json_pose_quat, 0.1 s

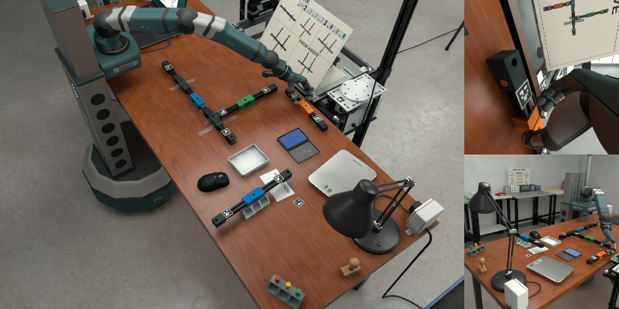R 633 -592 38, -8 -62 -78, 100 -5 -5, 44, tips 15 17 124, 21 77 125, 4 76 125. Base. Camera -312 -1470 1277, 34 51 -79, 83 -55 0
{"arm": {"position": [0.633, -0.592, 0.038], "rotation": [0.210, 0.678, 0.655, -0.259], "gripper": 0.044, "thumb": [0.015, 0.017, 0.124], "index": [0.021, 0.077, 0.125], "middle": [0.004, 0.076, 0.125]}, "base": [0.000, 0.000, 0.000]}

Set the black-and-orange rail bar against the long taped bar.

{"arm": {"position": [0.633, -0.593, 0.024], "rotation": [0.212, 0.679, 0.654, -0.258], "gripper": 0.037, "thumb": [0.015, 0.020, 0.124], "index": [0.021, 0.074, 0.125], "middle": [0.004, 0.073, 0.125]}}
